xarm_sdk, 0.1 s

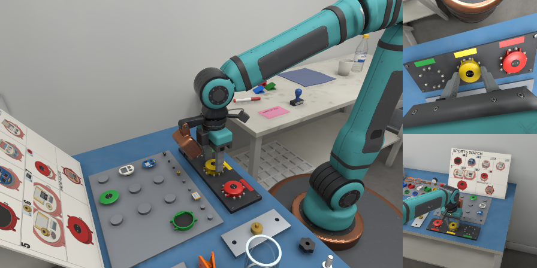R 514 -28 841, 0 0 -100, -20 98 0, 48. Camera 707 527 1302, -23 -82 -53, -96 29 -3
arm.set_servo_cartesian([514.0, -28.2, 840.8, -180.0, 0.1, -168.5])
arm.set_gripper_position(373)

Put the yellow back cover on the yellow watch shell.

arm.set_servo_cartesian([514.2, -28.3, 836.3, -179.9, 0.0, -168.5])
arm.set_gripper_position(354)
